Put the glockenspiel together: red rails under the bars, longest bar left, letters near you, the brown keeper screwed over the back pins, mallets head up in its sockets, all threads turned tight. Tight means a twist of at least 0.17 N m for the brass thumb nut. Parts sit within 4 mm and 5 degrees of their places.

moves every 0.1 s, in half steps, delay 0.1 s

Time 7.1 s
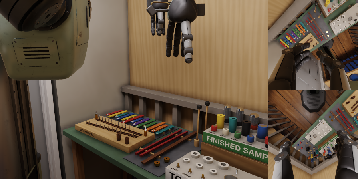C513 R534515419500600501497499600126t500425645i523574647m500574647r477574647e515426348 L529500522499600500504500400017t500518645i523483647m500483647r477483647e472399469

hold
hold
hold
hold
hold
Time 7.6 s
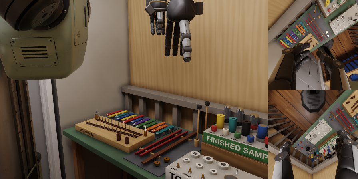C513 R532514420500600500497500600126t500425645i523574647m500574647r477574647e515426348 L528500523500600500504500400017t500518645i523483647m500483647r477483647e472399469

hold
hold
hold
hold
L500500500
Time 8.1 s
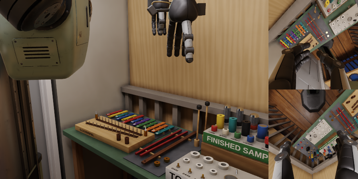C513 R533515420500600500497500600126t500425645i523574647m500574647r477574647e515426348 L529500523500600500504500400017t500518645i523483647m500483647r477483647e472399469

L504504502
L504508505502498499500
L506514510500496497500
L507520515502496496500e529510504
L508524519503496495500e538514502
